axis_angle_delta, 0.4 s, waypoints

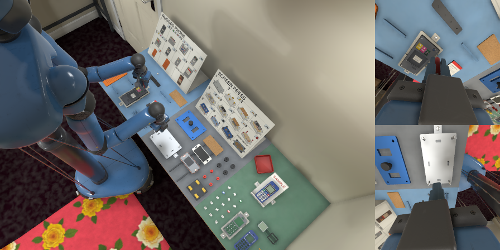R 367 -271 135, 0 0 -100, -99 -15 1, 0. L 465 42 98, 0 0 -100, 53 -85 0, 14. Base. Camera 151 -775 1407, 25 31 -92, 79 -62 0

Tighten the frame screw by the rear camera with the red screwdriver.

right position: 0.0 0.0 0.0; gripper: 0.0
left position: -0.2 0.2 0.1; rotation: 0.00 0.00 1.00 52.7; gripper: 0.0
base: 0.0 -0.1 0.0
